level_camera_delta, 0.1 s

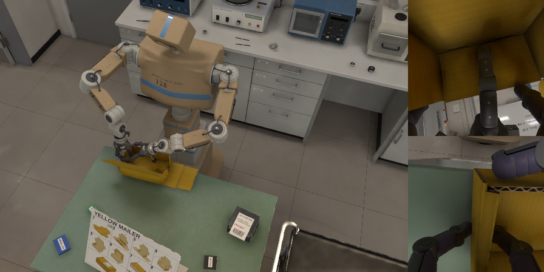R -394 1620 1076, 5 98 -19, 96 -10 -27, 2, tips 0 -10 144, 0 8 145. L -375 1570 1094, -86 48 19, -31 -19 -93, 101, tips 0 59 145, 0 -58 147. Base. Camera 2506, 1 79 61, 100 -1 0

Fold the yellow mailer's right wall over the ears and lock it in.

R499502501501500500498t500524487i500460468 L502511500502500498499t500499500i500501500
